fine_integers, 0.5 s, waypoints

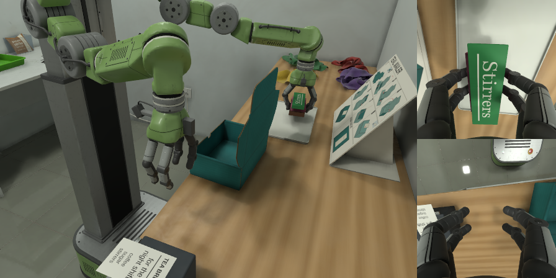R 459 -287 942, 0 0 -100, -1 100 0, 60, tips 19 -38 147, 18 38 147, -18 38 147, -18 -38 146. L 579 393 858, 0 0 -100, -98 -19 0, 52, tips 18 34 146, 18 -34 146, -18 -34 146, -18 34 146. Base. Camera 757 -690 1317, -40 76 -51, 88 48 2
45894,-28711,94199,82,-31411,42,5987,1852,-3797,14652,1842,3790,14663,-1842,3846,14671,-1842,-3832,14639,57922,39348,85784,-24186,19992,-22,5229,1837,3425,14618,1842,-3405,14608,-1842,-3405,14618,-1842,3417,14634,0,0,0

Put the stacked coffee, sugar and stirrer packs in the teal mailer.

45849,-28759,94200,83,-31410,48,5949,1852,-3829,14650,1842,3823,14661,-1842,3859,14660,-1842,-3830,14647,51878,31545,89353,-23863,20498,-67,3734,1837,2471,14441,1842,-1996,14342,-1842,-1998,14358,-1842,1934,14366,-1,-6,2
